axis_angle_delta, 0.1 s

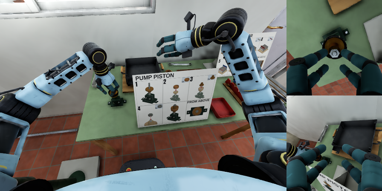R 534 -138 1141, 58 58 -58, 37 -82 -44, 30, tips 19 -23 131, 19 23 131, -19 23 131, -19 -23 131. L 496 137 944, 0 0 -100, -44 -90 0, 24, tips 18 20 131, 19 -20 131, -19 -19 131, -19 19 131. Base. Camera 126 -8 1374, 60 -6 -80, -10 -99 0

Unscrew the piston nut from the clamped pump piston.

right position: 0.0 0.0 0.0; rotation: -0.39 -0.91 -0.16 0.1; gripper: 3.1; thumb: 0.0 0.0 0.0; index: 0.0 0.0 0.0; middle: 0.0 0.0 0.0; ring: 0.0 0.0 0.0
left position: 0.8 0.8 0.1; rotation: 0.00 0.00 -1.00 36.0; gripper: 2.4; thumb: 0.0 -0.1 0.0; index: 0.0 0.1 0.0; middle: 0.0 0.0 0.0; ring: 0.0 0.0 0.0
base: 0.0 0.0 0.0
